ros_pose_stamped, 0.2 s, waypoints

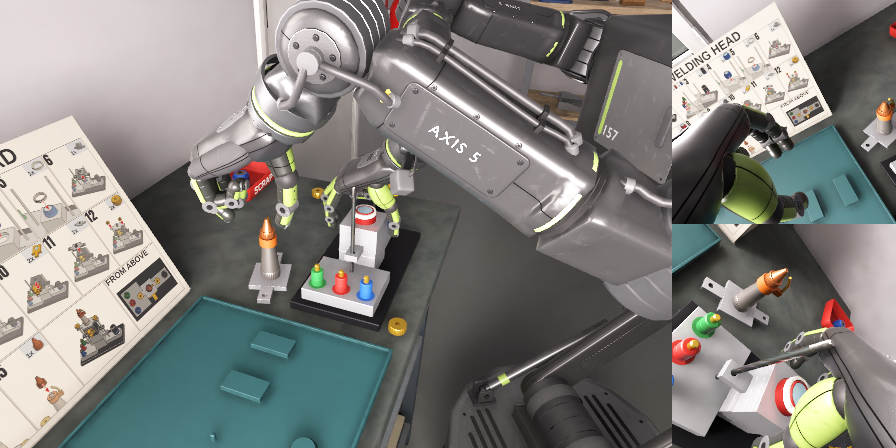R 486 -40 95, -12 -19 -97, 86 -51 -1, 82, tips 15 -2 124, 24 95 125, 7 95 125, -10 41 61, -22 40 55. L 644 154 244, -9 -16 -98, -87 50 0, 44, tips 15 -17 124, 24 -76 125, 6 -76 126, -10 -41 66, -21 -39 59. Base. Camera 632 605 507, -13 -84 -53, -99 15 1
right_pose: {position: {x: 0.4864, y: -0.0395, z: 0.0946}, orientation: {x: 0.863, y: 0.492, z: -0.100, w: 0.051}}
right_gripper: {position: 0.0824}
right_thumb: {thumb_x: 0.0149, thumb_y: -0.0021, thumb_z: 0.1238}
right_index: {index_x: 0.0243, index_y: 0.0952, index_z: 0.1252}
right_middle: {middle_x: 0.0068, middle_y: 0.0953, middle_z: 0.1253}
right_ring: {ring_x: -0.0100, ring_y: 0.0411, ring_z: 0.0611}
right_little: {little_x: -0.0217, little_y: 0.0399, little_z: 0.0555}
left_pose: {position: {x: 0.6442, y: 0.1536, z: 0.2442}, orientation: {x: 0.499, y: -0.862, z: 0.046, w: 0.077}}
left_gripper: {position: 0.0443}
left_thumb: {thumb_x: 0.0151, thumb_y: -0.0170, thumb_z: 0.1244}
left_index: {index_x: 0.0239, index_y: -0.0760, index_z: 0.1253}
left_middle: {middle_x: 0.0060, middle_y: -0.0764, middle_z: 0.1257}
left_ring: {ring_x: -0.0095, ring_y: -0.0406, ring_z: 0.0659}
left_little: {little_x: -0.0211, little_y: -0.0387, little_z: 0.0594}
base: {forward: 0.0000, left: 0.0000, turn_left: 0.000}

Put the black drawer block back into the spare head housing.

right_pose: {position: {x: 0.4863, y: -0.0396, z: 0.0948}, orientation: {x: 0.861, y: 0.495, z: -0.100, w: 0.051}}
right_gripper: {position: 0.0765}
right_thumb: {thumb_x: 0.0150, thumb_y: 0.0014, thumb_z: 0.1239}
right_index: {index_x: 0.0239, index_y: 0.0930, index_z: 0.1255}
right_middle: {middle_x: 0.0068, middle_y: 0.0930, middle_z: 0.1256}
right_ring: {ring_x: -0.0100, ring_y: 0.0410, ring_z: 0.0641}
right_little: {little_x: -0.0215, little_y: 0.0397, little_z: 0.0583}
left_pose: {position: {x: 0.6439, y: 0.1538, z: 0.2444}, orientation: {x: 0.499, y: -0.862, z: 0.046, w: 0.077}}
left_thumb: {thumb_x: 0.0152, thumb_y: -0.0165, thumb_z: 0.1246}
left_ring: {ring_x: -0.0095, ring_y: -0.0406, ring_z: 0.0661}
left_little: {little_x: -0.0208, little_y: -0.0388, little_z: 0.0595}
base: {forward: -0.0003, left: 0.0002, turn_left: 0.000}
